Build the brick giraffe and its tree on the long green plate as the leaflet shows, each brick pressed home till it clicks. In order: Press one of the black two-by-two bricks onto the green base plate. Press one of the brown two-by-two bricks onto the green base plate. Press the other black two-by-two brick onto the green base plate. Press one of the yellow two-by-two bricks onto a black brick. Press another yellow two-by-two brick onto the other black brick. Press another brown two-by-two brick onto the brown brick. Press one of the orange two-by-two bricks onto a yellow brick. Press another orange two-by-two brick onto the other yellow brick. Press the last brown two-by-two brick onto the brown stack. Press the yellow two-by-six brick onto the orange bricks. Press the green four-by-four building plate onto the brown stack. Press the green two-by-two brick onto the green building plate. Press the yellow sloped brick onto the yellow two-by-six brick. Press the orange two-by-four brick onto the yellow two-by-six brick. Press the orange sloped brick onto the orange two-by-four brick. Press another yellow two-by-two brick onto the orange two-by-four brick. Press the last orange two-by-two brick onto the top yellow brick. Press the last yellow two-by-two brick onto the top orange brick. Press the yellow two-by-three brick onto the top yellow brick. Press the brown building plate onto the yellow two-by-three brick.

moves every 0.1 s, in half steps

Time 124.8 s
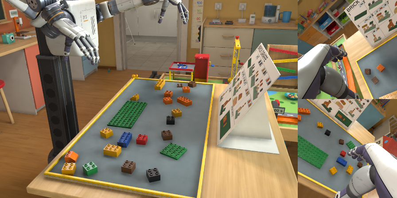C524 R440559483500600500597500474096t515488623i521606624m504606625r487607622l472604602e347487525 L526543581500600500403500526096t515512623i521394624m504394625r487393622l472396602e500519668

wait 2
Ri501500500r500489501l500498501
Ri502500500m501500500r500458494l502476507
Ri502500500m502500500r502437467l506446496
Rm502500500r503450448l507439468
Rl505462455
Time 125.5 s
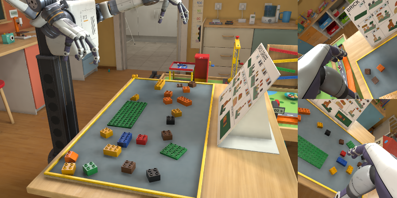C524 R440559483500600500597500474096t515488623i523605624m506606625r489543590l477549597e347487525 L526543581500600500403500526096t515512623i521394624m504394625r487393622l472396602e500519668

Rl501489465
Rl500500486
Rt500501500i500499500m500499500r500500495l500501494
R506504500500492500500t500512501i500485501m500488500
R518510501500480500500
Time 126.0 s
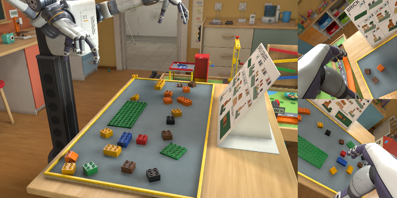C524 R440559483500600500597500475096t515489623i523604625m506605625r490540568l478539561e347488525 L526543581500600500403500526096t515512623i521394624m504394625r487393622l472396602e500519668

R536520500500456500500t500514501i501487500m500488500
R556530502500430500500t500512500i501489500m500488500
R566536503500410500500t500513500i500488500m500488500
R568536503500402500500t500513500i500489500m500488500
R554530502500416500500t500505500i500495500m500495500e572612413
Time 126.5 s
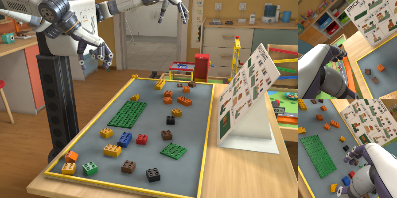C524 R451565483500600500596500527057t515510624i524581625m506584625r490540566l478539560e356510502 L525543581500600500403500526096t515512623i521394624m504394625r487393622l472396602e500519668

R536520502500442500500t500503500i500497500m500495500
R522510504500462500500t500502500m500496500
R516508503500468500500t500505499i500496499m500496499r500501499l500500499
R516508501500468500500t500499500i500499500m500499500e542574471
R518510501500468500500t500507499i500497500m500496499r500500499e553622466
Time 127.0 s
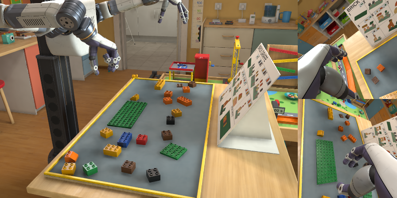C524 R459569484500600500575500566043t515518624i524575625m506576625r490540566l478539560e368528492 L525542581500600500403500526096t515512623i521394624m504394625r487393622l472396602e500519668

R518512499500468500500t500500501i500502500m501500500r500500501e578666473
R520514499500464502500i500502500r500500501e599664487
R520516499500460502500t500497500e604614497
R526510504500454502500e598566505
R526510504500454502500m499500500
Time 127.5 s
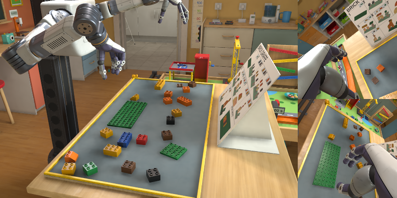C524 R464573484500600501547499588044t515517624i524576625m507576625r490540566l478539559e389559489 L526543581500600500403500526096t515512623i521394624m504394625r487393622l472396602e500519668

R524510504500454502500e572510505
R524512504498456500500e550480499
R522512502498456500500e534458496
R522512502500456500500e530446496
R520512501500458500500e530440496
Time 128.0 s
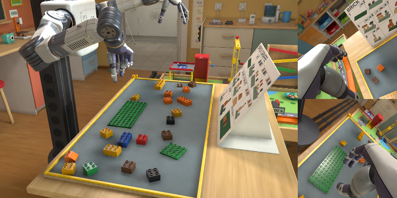C524 R470575485500600500514500599045t515517624i524576625m506576625r490540566l478539559e403554489 L526543581500600500403500526096t515512623i521394624m504394625r487393622l472396602e500519668

R520512501500458500500e530442500
R520512501500458500500e536440504 Le500498500
R520512501500456500500e541438509 Le500498502
R520514501500456500500e541440513
R522516502500452500500e553438518
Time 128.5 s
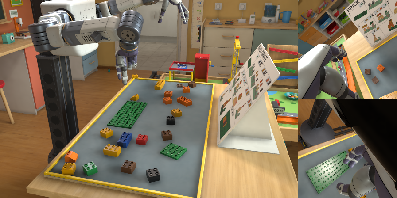C524 R475578485500600500473500596045t515517624i524576625m506576625r490540566l478539559e412539490 L526543581500600500403500526096t515512623i521394624m504394625r487393622l472396602e500518668

R526518502500446500500e562436526
R526518500500442502500e572438535
R530520500498434502500e579446544
R536524500498418500500e585454552
R542528503500406500500e584472554
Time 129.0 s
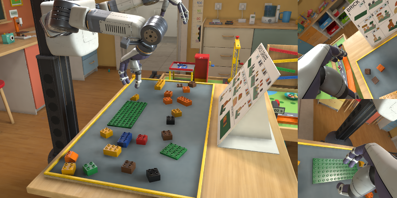C524 R483583485500600500427500568045t515517624i524576625m506576625r490540566l478539559e430525499 L526543581500600500403500526096t515512623i521394624m504394625r487393622l472396602e500518668

R544530503500402500500
R546534503500400502500
R546534501500400500500
R546534503500400500500
R548534503500400500500
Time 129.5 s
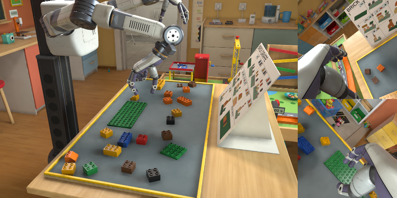C524 R494591486500600500401500489045t515517624i524576625m506576625r490540566l478539559e443524508 L526543581500600500403500526096t515512623i521394624m504394625r487393622l472396602e500518668

R548536503500400500500
R552538504500398500500e496506496
R554538504500400500500e489516487
R556542504500400498500e483526479
R558544502500404498500e484536477
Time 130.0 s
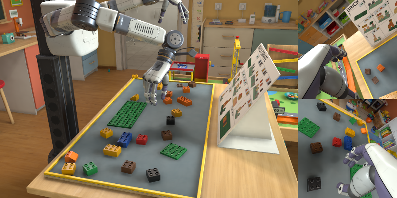C524 R507600487499600500444500417045t515517624i524576625m506576625r490540566l478539559e443526507 L526543581500600500403500526096t515512623i521394624m504394625r487393622l472396602e500518668

R560544502500410498500e485532481
R550540503500430498500e495524490
R534530502500458498500e498514496
R518518501500482498500e502508500
Re502506500
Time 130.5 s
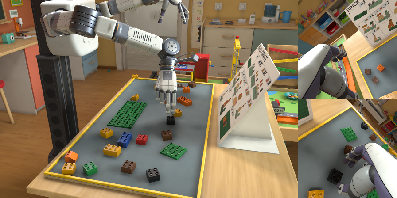C524 R517608487500600500491500400045t515517624i524576625m506576625r490540566l478539559e442532505 L526543581500600500403500526096t515512623i521394624m504394625r487393622l472396602e500518668

hold
hold
hold
R498518498
R498536496500502500500
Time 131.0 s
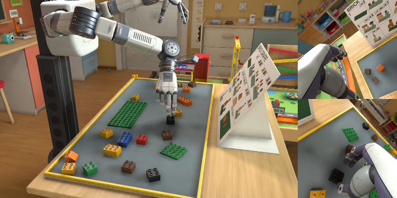C524 R518611487500600500492500400045t515517624i524576625m506576625r490540566l478539559e442533505 L525542581500600500403500526096t515512623i521394624m504394625r487393622l472396602e500518668

R496546496
R498542498
R500530500
R500518502
hold
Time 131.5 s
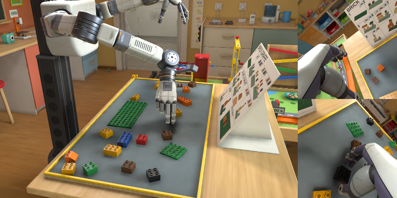C524 R517619487500600500491500400045t515517624i524576625m506576625r490540566l478539559e443537506 L526543581500600500403500526096t515512623i521394624m504394625r487393622l472396602e500518668

R500502500
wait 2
Rt500505500i500495500m500496500
hold
Rm500496500
Rt500504500i500496500m500496500
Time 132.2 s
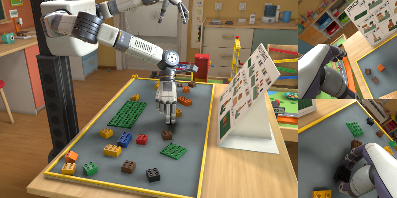C524 R517619487500600500491500400036t515521624i524572625m506572625r490540566l478539559e443537506 L526543581500600500403500526096t515512623i521394624m504394625r487393622l472396602e500518668

Ri500496500m500496500
Rt500503500i500496500m500496500
Rt500503500i500496500m500496500
Rt500499500i500495500m500496500
Rt500506499i499498499m500498499r500500499
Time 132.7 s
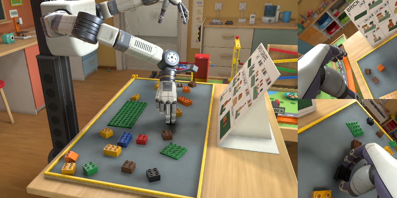C524 R517619487500600500491500400029t515523624i524567626m506567625r490540566l478539559e443537506 L526543581500600500403500526096t515512623i521394624m504394625r487393622l472396602e500518668

Rt501520495i499493498m500493497r500500497l501501498
Rt503532489i498488496m500488495
Rt503533488i498485495m500486494r500500497l501501497
Ri498483495m499484494r500500497
Rr500500497l500500498
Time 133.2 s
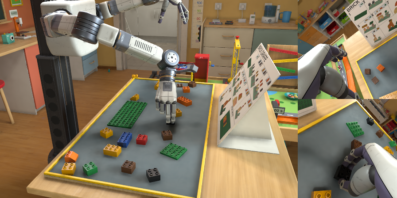C524 R517619487500600500491500400026t515526624i523567625m506567625r490540562l479540556e443537506 L526543581500600500403500526096t515512623i521394624m504394625r487393622l472396602e500518668

Rr500500497l500500498
Rt504532488r500500497l500500498
R500492500
R498476502r500501497l500501498
R479460515500488500500
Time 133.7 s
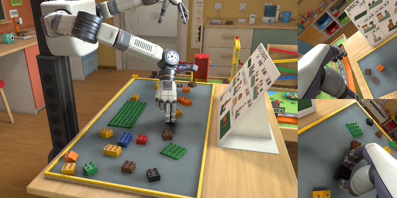C524 R517617487500600500491500400026t515526624i524566625m505567625r490541558l479540553e443536505 L526543581500600500403500526096t515512623i521394624m504394625r487393622l472396602e500518668

R447452536500464500500e421472450
R422458551500442500500r499501499l500501498e384480434
R416474554502428500500e376490439
R420490555502420500500e375504449
R426500553502418502500r500501499e375526457
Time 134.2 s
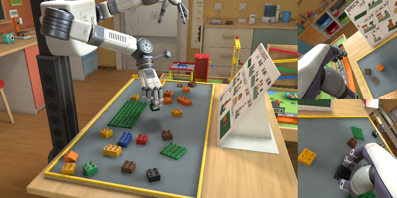C524 R503609497500600500532500405026t515526624i524566625m505566625r490542556l478542551e418532492 L525543581500600500403500526096t515512623i521394624m504394625r487393622l472396602e500518668

R428498549500418500500
R427498547500418500500
R422500549502420500500
R420504549502424500500
R433514535500438500500
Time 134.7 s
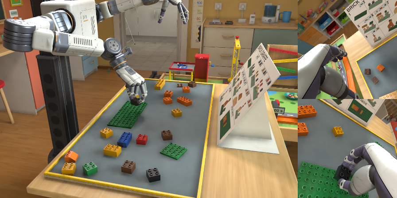C524 R482609510500600500589500454026t515526624i524566625m505566625r490543556l478542550e386540487 L525543581500600500403500526096t515512623i521394624m504394625r487393622l472396602e500518668

R459528515500458500500
R484532499502476502500
R496524494502490502500
R502512494
hold
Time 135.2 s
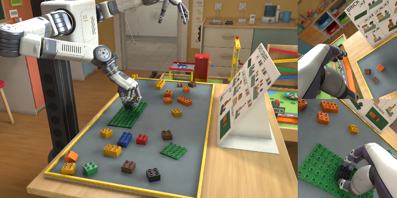C524 R477614512500600500596500473026t515526624i524566625m505566625r490543556l478542550e378543488 L526543581500600500403500526096t515512623i521394624m504394625r487393622l472396602e500518668

hold
hold
hold
R502506496500498500500
R503512492500496500500
R503514492500496500500
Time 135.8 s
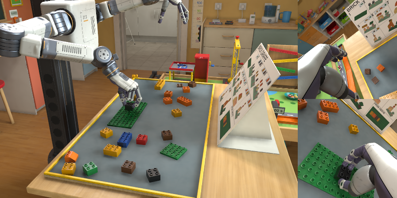C524 R477615511500600500597500474026t515526624i524566625m505566625r490543556l478542550e379543488 L526543581500600500403500526096t515512623i521394624m504394625r487393622l472396602e500518668

R504512494
R502514498t502532488m500485494
R500518500
R496526502
R496532502
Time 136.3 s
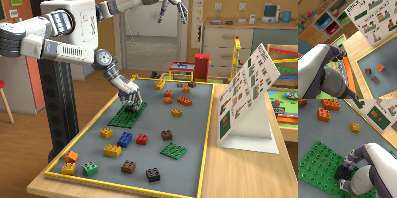C524 R478618510501600500597499475026t515526624i523566625m506566625r490543556l478542550e380543488 L525542582500600500403500526096t515512623i521394624m504394625r487393622l472396602e500518668

R494530502t504533487
hold
hold
hold
hold
R498516500t502517496i499492498m500492498
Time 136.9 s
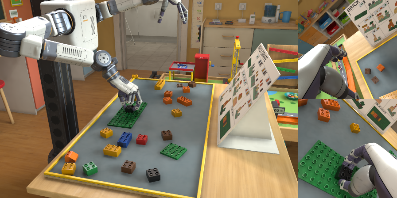C524 R478618511501600499597498475025t515526624i523566625m506566624r490543556l478542550e380544488 L525542582500600500403500526096t515512623i521394624m504394625r487393622l472396602e500518668

R498508500t500499500i500499500m500499500
R500504500t500498500i500502500m500502500
R500500500t500496500i500504500m500504500
Rt500493500i500509500m500509500r500499502l500499501
R500492500t500493500i500509500r500497503l501498505
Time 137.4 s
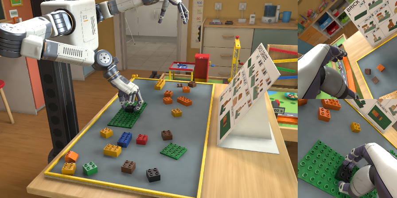C524 R478618511500600500597500475039t514519624i524573625m506573625r490542557l478541551e380544488 L526542581500600500403500526096t515512623i521394624m504394625r487393622l472396602e500518668

R500480498t500496500i500505500r500498506l500499504
R501466490500502500500r500499504l501498504
R503450456500520500500l500499504
R512446421500540500500r500500502l501499504
R537460396500560500500r500500502l500500503
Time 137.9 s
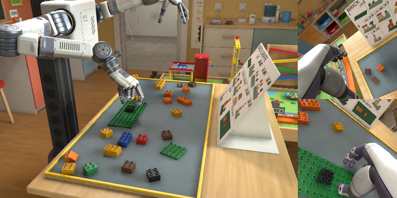C524 R479608500500600500591500458045t514517624i523576625m506576625r490540563l479539558e377543488 L525542581500600500403500526096t515512623i521394624m504394625r487393622l472396602e500518668

R563482396500568500500r500500502
R581496399500574500500r500500502l500500501
R587500404498576500500r500500502
R589502404498576500500r500500502
R589502404498574500500
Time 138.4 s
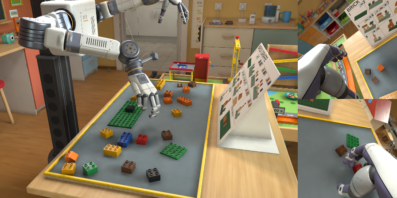C524 R499607475500600501549501413045t514517624i523576625m506576625r490540566l478539559e402538488 L525542581500600500403500526096t515512623i521394624m504394625r487393622l472396602e500518668

R585504408498566500500
R576508415498554500500
R552512441498534500500
R528512468498516500500
R509508489
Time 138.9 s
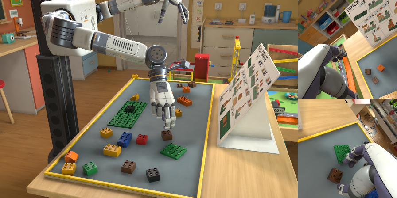C524 R512609460500600501518501402045t514517624i523576625m506576625r490540566l478539559e426539495 L526543581500600500403500526096t515512623i521394624m504394625r487393622l472396602e500518668

hold
hold
hold
hold
R502518498
R502536498500498500500
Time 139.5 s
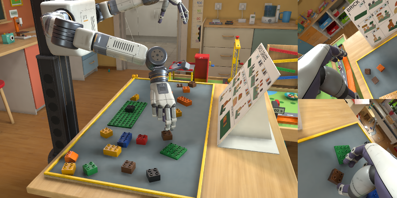C524 R513611460500600500518500402045t514517624i523576625m506576625r490540566l478539559e427540496 L525542581500600500403500526096t515512623i521394624m504394625r487393622l472396602e500518668

R502546500
R502542500
R500532500
R500518500
R500508500
